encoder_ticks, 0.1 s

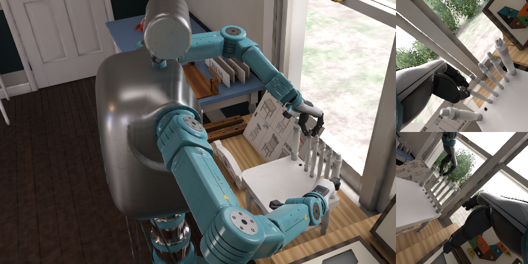R joints 57 90 -84 123 44 -2 28, 416 -300 362, 34 25 -91, 73 54 42, 96, tips 15 -12 123, 21 106 124, 4 106 125. L joints 91 14 -100 95 45 -74 85, 525 -2 377, 5 2 -100, -99 11 -5, 6, tips 14 -35 124, 23 -55 125, 7 -58 125. Torso joints 381. Base. Camera -70 -994 1216, 16 79 -59, 97 -25 -7
2694,3077,1089,3449,2546,2028,2367,96,15,-12,123,21,106,124,4,106,125,3084,2212,911,3134,2560,1211,3011,6,14,-35,124,23,-55,125,7,-58,125,381,0,0,2048

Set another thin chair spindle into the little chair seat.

2693,3077,1089,3449,2546,2028,2366,96,15,-12,123,21,106,124,4,106,125,3077,2211,908,3131,2553,1215,3014,0,15,-52,118,21,-45,121,6,-48,120,381,0,0,2048
